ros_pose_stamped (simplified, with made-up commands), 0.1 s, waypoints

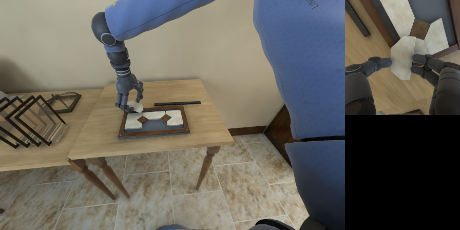R 691 134 60, 4 -2 -100, -84 54 -5, 45, tips 0 -36 160, 15 31 161, -15 31 160. Base. Head -6 43. Camera 139 -11 485, 73 -8 -68, -11 -99 0
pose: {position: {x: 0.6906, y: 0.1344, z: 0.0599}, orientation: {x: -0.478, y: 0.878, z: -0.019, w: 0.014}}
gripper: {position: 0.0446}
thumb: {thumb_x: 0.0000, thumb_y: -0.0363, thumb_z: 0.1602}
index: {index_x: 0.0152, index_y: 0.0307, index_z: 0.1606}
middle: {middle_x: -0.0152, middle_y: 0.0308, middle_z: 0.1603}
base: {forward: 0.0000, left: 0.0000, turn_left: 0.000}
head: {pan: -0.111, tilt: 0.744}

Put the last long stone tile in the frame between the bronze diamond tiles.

pose: {position: {x: 0.5978, y: 0.0413, z: 0.0529}, orientation: {x: -0.680, y: 0.732, z: -0.026, w: 0.025}}
gripper: {position: 0.0298}
thumb: {thumb_x: 0.0000, thumb_y: -0.0297, thumb_z: 0.1580}
index: {index_x: 0.0152, index_y: 0.0256, index_z: 0.1588}
middle: {middle_x: -0.0152, middle_y: 0.0257, middle_z: 0.1585}
base: {forward: 0.0000, left: -0.0001, turn_left: 0.000}
head: {pan: -0.106, tilt: 0.744}
